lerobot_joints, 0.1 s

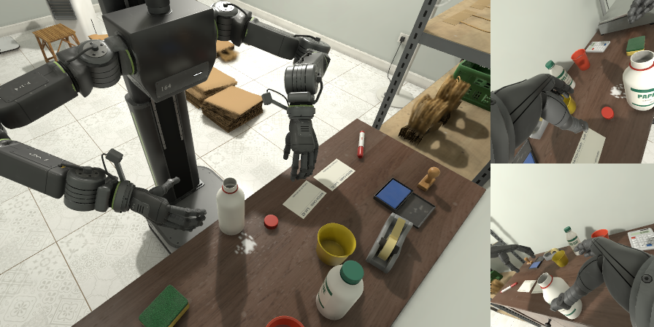R joints 70 85 -81 114 -37 20 -166, 500 -242 1020, 6 92 -38, 100 -8 -2, 81, tips 13 -15 101, 17 94 101, 3 97 101, -10 99 98, -24 96 80. L joints 78 28 -68 96 65 -69 36, 572 5 1001, -4 -15 -99, -86 52 -5, 60, tips 13 -6 106, 17 -80 106, 4 -78 105, -10 -79 102, -23 -80 90. Torso joints 682. Camera 862 -411 1536, -50 46 -73, 67 74 1
{"right_j1.pos": 70.1, "right_j2.pos": 85.1, "right_j3.pos": -80.5, "right_j4.pos": 113.9, "right_j5.pos": -37.4, "right_j6.pos": 19.5, "right_j7.pos": -165.8, "right_grip.pos": 100, "right_thumb_x.pos": 12.7, "right_thumb_y.pos": -14.6, "right_thumb_z.pos": 100.6, "right_index_x.pos": 17.5, "right_index_y.pos": 94.4, "right_index_z.pos": 100.6, "right_middle_x.pos": 3.3, "right_middle_y.pos": 97.4, "right_middle_z.pos": 100.5, "right_ring_x.pos": -10.4, "right_ring_y.pos": 98.9, "right_ring_z.pos": 97.6, "right_little_x.pos": -23.6, "right_little_y.pos": 95.8, "right_little_z.pos": 79.9, "left_j1.pos": 77.6, "left_j2.pos": 28.3, "left_j3.pos": -68.1, "left_j4.pos": 95.5, "left_j5.pos": 64.9, "left_j6.pos": -68.9, "left_j7.pos": 35.9, "left_grip.pos": 75, "left_thumb_x.pos": 12.6, "left_thumb_y.pos": -6.0, "left_thumb_z.pos": 105.6, "left_index_x.pos": 17.3, "left_index_y.pos": -80.3, "left_index_z.pos": 106.5, "left_middle_x.pos": 3.5, "left_middle_y.pos": -77.5, "left_middle_z.pos": 105.3, "left_ring_x.pos": -10.3, "left_ring_y.pos": -79.2, "left_ring_z.pos": 102.0, "left_little_x.pos": -22.9, "left_little_y.pos": -79.8, "left_little_z.pos": 89.9, "t1.pos": 682.2}

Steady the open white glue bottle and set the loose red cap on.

{"right_j1.pos": 55.0, "right_j2.pos": 80.7, "right_j3.pos": -68.9, "right_j4.pos": 110.7, "right_j5.pos": -33.2, "right_j6.pos": 20.3, "right_j7.pos": -174.8, "right_grip.pos": 100, "right_thumb_x.pos": 12.7, "right_thumb_y.pos": -18.7, "right_thumb_z.pos": 98.6, "right_index_x.pos": 17.4, "right_index_y.pos": 97.2, "right_index_z.pos": 99.7, "right_middle_x.pos": 3.3, "right_middle_y.pos": 98.1, "right_middle_z.pos": 101.1, "right_ring_x.pos": -10.4, "right_ring_y.pos": 99.2, "right_ring_z.pos": 97.1, "right_little_x.pos": -23.6, "right_little_y.pos": 95.9, "right_little_z.pos": 79.9, "left_j1.pos": 75.0, "left_j2.pos": 24.6, "left_j3.pos": -72.2, "left_j4.pos": 93.0, "left_j5.pos": 59.0, "left_j6.pos": -66.8, "left_j7.pos": 34.3, "left_grip.pos": 82, "left_thumb_x.pos": 12.7, "left_thumb_y.pos": -0.4, "left_thumb_z.pos": 104.7, "left_index_x.pos": 17.3, "left_index_y.pos": -79.3, "left_index_z.pos": 105.4, "left_middle_x.pos": 3.5, "left_middle_y.pos": -78.4, "left_middle_z.pos": 105.2, "left_ring_x.pos": -10.3, "left_ring_y.pos": -79.3, "left_ring_z.pos": 102.0, "left_little_x.pos": -22.9, "left_little_y.pos": -80.0, "left_little_z.pos": 90.1, "t1.pos": 682.2}
